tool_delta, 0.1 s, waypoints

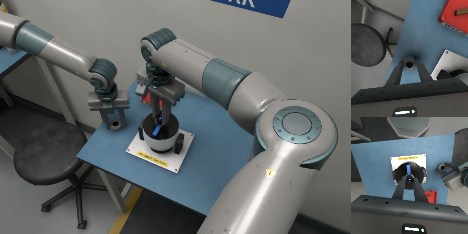R -22 599 451, 0 100 0, -80 0 60, 26. L -196 753 523, 0 100 0, 99 0 11, 45. Base. Camera 766, 3 80 60, 100 -4 0

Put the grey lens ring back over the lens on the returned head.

R500500506500500500493 L500500499499500501490 B500500500
